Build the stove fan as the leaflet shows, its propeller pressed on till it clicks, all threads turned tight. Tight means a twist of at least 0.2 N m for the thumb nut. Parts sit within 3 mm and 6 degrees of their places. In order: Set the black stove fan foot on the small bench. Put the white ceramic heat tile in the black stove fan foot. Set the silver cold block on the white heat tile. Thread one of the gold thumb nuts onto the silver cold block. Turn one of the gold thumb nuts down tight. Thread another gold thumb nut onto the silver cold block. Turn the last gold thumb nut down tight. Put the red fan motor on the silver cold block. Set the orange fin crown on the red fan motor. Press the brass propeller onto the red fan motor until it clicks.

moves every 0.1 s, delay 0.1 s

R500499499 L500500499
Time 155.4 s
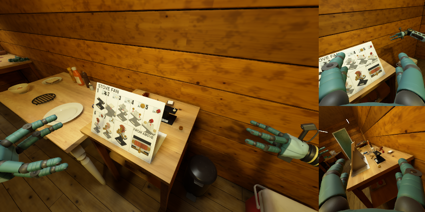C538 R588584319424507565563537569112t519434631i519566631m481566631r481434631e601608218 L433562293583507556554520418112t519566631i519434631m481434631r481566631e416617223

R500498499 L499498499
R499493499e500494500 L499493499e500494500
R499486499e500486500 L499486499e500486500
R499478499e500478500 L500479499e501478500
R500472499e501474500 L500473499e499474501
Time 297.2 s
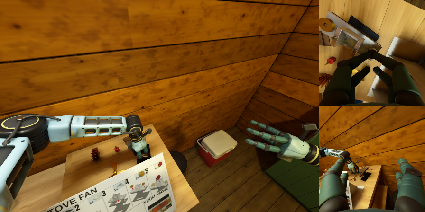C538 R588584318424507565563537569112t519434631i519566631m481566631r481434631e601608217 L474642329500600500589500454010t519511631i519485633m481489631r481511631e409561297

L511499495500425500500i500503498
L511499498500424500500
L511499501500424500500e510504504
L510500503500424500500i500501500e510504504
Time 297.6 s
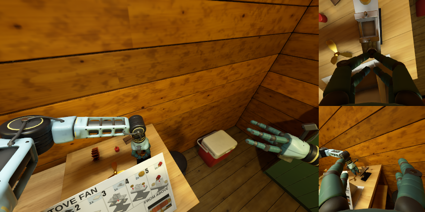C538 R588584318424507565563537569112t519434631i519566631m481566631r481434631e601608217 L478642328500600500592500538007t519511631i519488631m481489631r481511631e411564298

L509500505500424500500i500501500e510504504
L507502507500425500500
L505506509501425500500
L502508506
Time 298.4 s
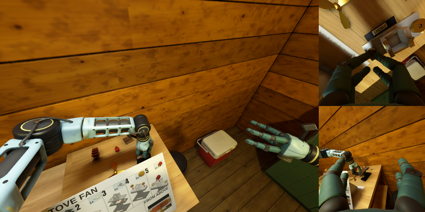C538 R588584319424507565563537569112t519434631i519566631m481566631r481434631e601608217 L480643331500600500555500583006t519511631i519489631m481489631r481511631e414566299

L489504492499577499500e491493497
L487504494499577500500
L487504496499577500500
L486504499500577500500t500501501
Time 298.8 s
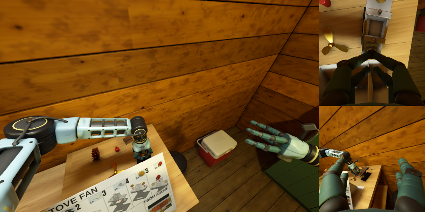C538 R588584319424507565563537569112t519434631i519566631m481566631r481434631e601608218 L477644329500600500599500512006t519510631i519489631m481489631r481511631e411564299

L486504502499577500500
L487503504499577500500t500502501
L488503506499577500500i500500501
L491500504500551500500
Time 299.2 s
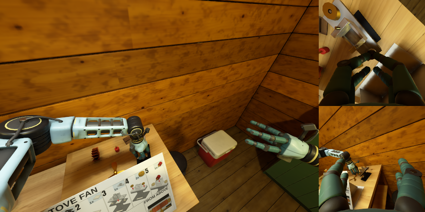C538 R588584319424507565563537569112t519434631i519566631m481566631r481434631e600608218 L473643330500600500573500431005t519511631i519489631m481489631r481511631e409562297

L497496499500505500500e501496501
L502494495500461501500e501496501
L507495492500436501500i500499500e504500502
L510497493500427500500t500499500e506502503
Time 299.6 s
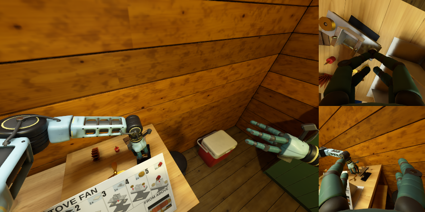C538 R588584318424507565563537569112t519434631i519566631m481566631r481434631e601608217 L474642329500600500589500454007t519512632i519489632m481489631r481511631e409561297

L511499495500425500500
L511499498500424500500
L511499501500424500500
L510500503500424500500
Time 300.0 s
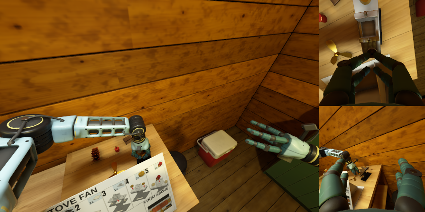C538 R588584318424507565563537569112t519434631i519566631m481566631r481434631e601608217 L478642328500600500596500528006t519511632i519489631m481489631r481511631e411563298

L509500506500424500500
L507503507500425500500
L505506509500425500500e510507503
L502508506
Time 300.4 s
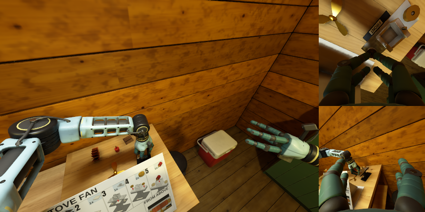C538 R588584318424507565563537569112t519434631i519566631m481566631r481434631e601608217 L481643331500600500541500591006t519511632i519489631m481489631r481511631e414566299

L500506500501497500500
L496504493500540500500t500501500
L493504490500566500500
L490504490499574499500
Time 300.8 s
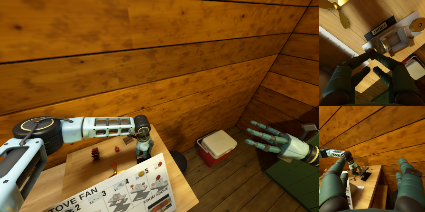C538 R588584319424507565563537569112t519434631i519566631m481566631r481434631e600608217 L480644331500600500555500583005t519510631i519489631m481489631r481511631e414565300

L488504492500577499500
L487504494499577499500
L486504497500577500500e491492497
L486504500499577500500
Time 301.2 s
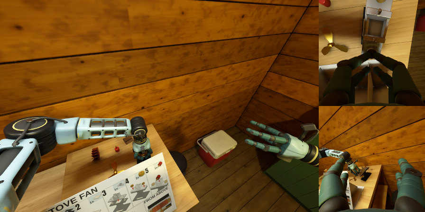C538 R588584319424507565563537569112t519434631i519566631m481566631r481434631e601608218 L477644329500600500599500512005t519510631i519489631m481489631r481511631e411564299

L486503502499577500500
L487503504499577500500
L488503506500577500500t500502501
L490503506500564500500
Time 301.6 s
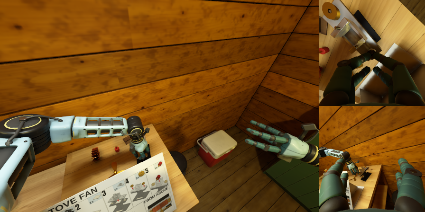C538 R588584319424507565563537569112t519434631i519566631m481566631r481434631e601608217 L473643330501600500565500424005t519511631i519490631m481489631r481511631e409561298

L493502504500541501500i500498501
hold
hold
Li500498501
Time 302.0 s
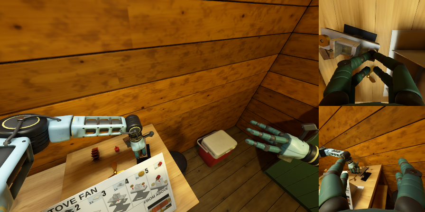C538 R588584319424507565563537569112t519434631i519566631m481566631r481434631e600608217 L472643331500600500545500411006t519511631i519490631m481489631r481511631e409561297

Lt499501500
L498502498500497500500
L500498495500477500500i500497501
L502495492499453500500t499501501e501496501
L506494491499435500500t500500501e503497502
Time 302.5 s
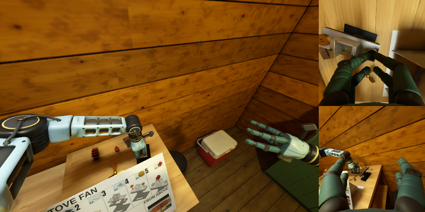C538 R588584318424507565563537569112t519434631i519566631m481566631r481434631e600608217 L473643330500600500556500417007t518512631i519489631m481489631r481511631e408561297

L509495492500427500500t500499500i500499500e506500503
L511497494500425501500i500501500
L511499497500424500500t501499499i500502499
L511500500500424500500
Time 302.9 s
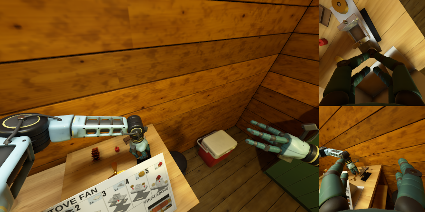C538 R588584318424507565563537569112t519434631i519566631m481566631r481434631e601608217 L476642328500600500600500496007t518511631i519488632m481489631r481511631e410562298

L510500502500424500500
L509500505500425500500
L508500507500425500500e510505504
L507504508500425500500e511506504
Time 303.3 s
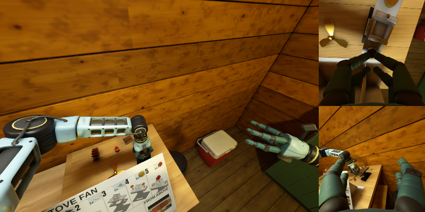C538 R588584318424507565563537569112t519434631i519566631m481566631r481434631e601608217 L479642329500600500575500566006t519511631i519489631m481489631r481511631e413564299

L504508509500432500500e510508503
L501508503500472500500e505505501
L498505496500519500500e500499500
L494503490501556500500
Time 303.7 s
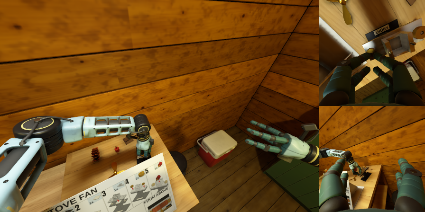C538 R588584318424507565563537569112t519434631i519566631m481566631r481434631e600608217 L481644331500600500530500595006t519511631i519490630m481489631r481511631e415565300

L492503490500571499500i500499501
L489503491500576499500
L487503494500577499500i500498502
L486503496500578500500
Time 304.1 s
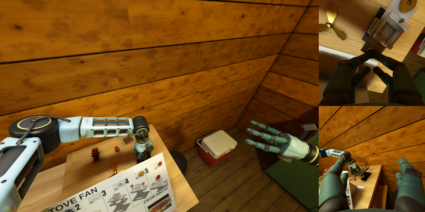C538 R588584319424507565563537569112t519434631i519566631m481566631r481434631e600608218 L479644329500600500585500553005t519511631i519490630m481489631r481511631e412564299

L486503499500577500500
L486503502500577500500t499499500i500497502
L487503504499577500500
L489502507499577500500i500496503e497495499
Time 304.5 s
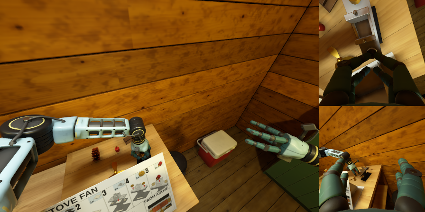C538 R588584319424507565563537569112t519434631i519566631m481566631r481434631e601608218 L475644329500600500595500469005t519512631i519491630m481489631r481511631e410562298

L491501507499569500500e499494500
L496498503500529500500e499495500
L501494497500482500500i500495503e499496500
L506494494500446500500t501498500e500500500
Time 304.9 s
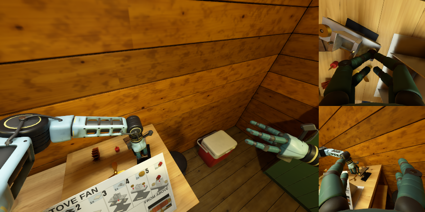C538 R588584319424507565563537569112t519434631i519566631m481566631r481434631e601608217 L473644330500600500560500420005t518512631i519491631m481489631r481511631e409561298

L508495493500430500500i500497501e502501501
L510498494500426500500t501500500i500501499e505504502
L510499496500424500500t500501500i500502498e507504503
L511499499500424500500
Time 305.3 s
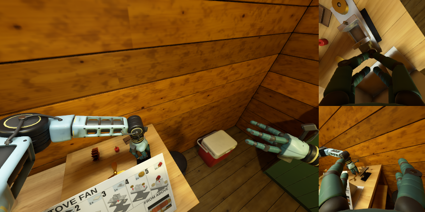C538 R588584318424507565563537569112t519434631i519566631m481566631r481434631e601608217 L476642328500600500599500484007t519510631i519487633m481489631r481511631e411561298

L511500502500424500500
L510500505500424500500
L508501507500425500500
L506504508501425500500
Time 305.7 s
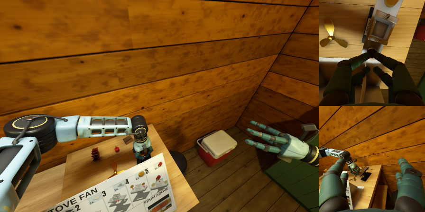C538 R588584318424507565563537569112t519434631i519566631m481566631r481434631e600608217 L480642329500600500575500566006t519511631i519489631m481489631r481511631e414564299

L504508508501432500500e509506503
L501507503501472500500
L498505496500519500500
L495503491500556499500
